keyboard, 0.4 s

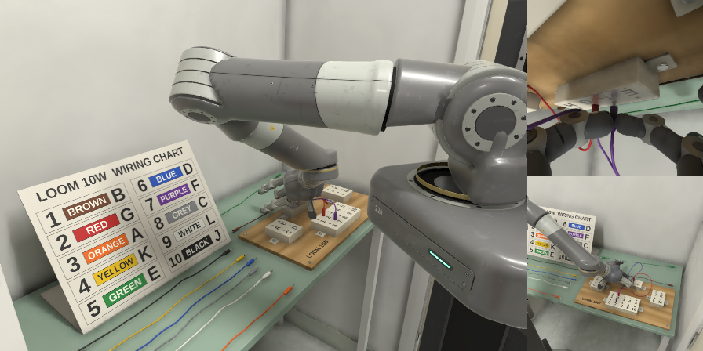R 95 503 1038, -15 67 73, -98 0 -20, 1, tips 0 -14 159, 30 96 176, 0 10 161, -30 95 176. Base. Camera 562, 0 38 92, 100 -1 0

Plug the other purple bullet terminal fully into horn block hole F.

> f3 x1 thumb 0 2 -3 index 0 -1 0 middle 0 -3 -4 ring 0 -2 1
